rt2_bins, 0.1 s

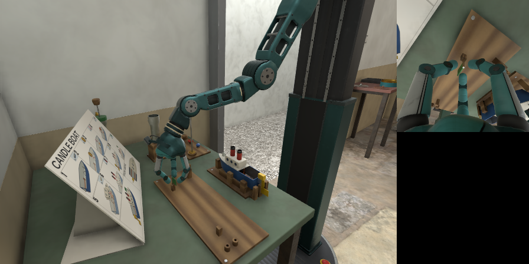R 559 -99 64, 0 0 -100, -100 0 0, 25, tips 0 -21 152, 18 10 152, -18 11 152. Base. Camera 811 435 460, -52 -77 -38, -82 57 -3

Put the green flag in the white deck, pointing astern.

0 128 128 128 128 128 128 216 128 130 128 127 127 128 129 127 128 128 128 128
